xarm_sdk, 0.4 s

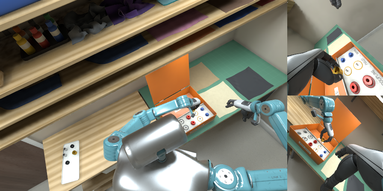R 471 -327 262, 0 0 -100, 63 78 0, 96, tips 15 -12 123, 21 106 124, 4 106 125. L 511 -96 142, -1 2 -100, -83 56 1, 22, tips 15 -27 124, 21 -63 126, 4 -65 125. Base. Camera -56 -77 1178, 48 29 -83, 29 -94 -16
right.set_servo_cartesian([470.5, -327.5, 262.1, 180.0, -0.2, 141.0])
right.set_gripper_position(850)
right.move_thumb(15.0, -12.0, 123.1)
right.move_index(21.2, 105.6, 124.3)
right.move_middle(4.0, 106.3, 125.3)
left.set_servo_cartesian([510.9, -96.0, 142.3, 179.2, 0.6, -124.1])
left.set_gripper_position(192)
left.move_thumb(15.3, -27.3, 124.0)
left.move_index(21.0, -63.3, 125.6)
left.move_middle(4.5, -64.7, 125.1)
base.move(0.0, 0.0, 0.0)

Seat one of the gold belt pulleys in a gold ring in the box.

right.set_servo_cartesian([470.6, -327.3, 262.6, 179.8, -0.2, 140.9])
left.set_servo_cartesian([519.7, -117.0, 107.8, 179.7, 0.1, -124.0])
left.set_gripper_position(63)
left.move_thumb(18.2, -47.5, 117.4)
left.move_index(20.8, -49.5, 120.9)
left.move_middle(4.9, -58.0, 122.4)
base.move(-0.1, 0.0, 0.0)
